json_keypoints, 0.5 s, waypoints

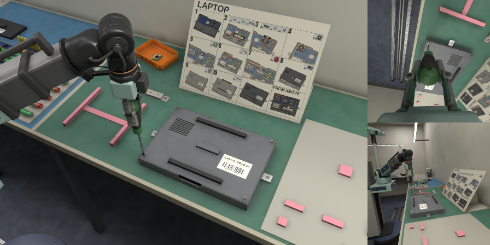R 397 -432 201, 0 0 -100, 95 30 0, 31. Base. Camera -59 -847 820, 58 35 -74, 46 -88 -6
{"arm": {"points": [396.4, -431.5, 321.0, 372.4, -439.5, 200.9, 420.9, -424.1, 201.0]}, "base": [0.0, 0.0, 0.000]}

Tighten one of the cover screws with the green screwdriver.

{"arm": {"points": [394.7, -434.9, 318.9, 385.4, -416.5, 198.8, 404.0, -453.7, 198.9]}, "base": [0.0, -0.2, 0.000]}
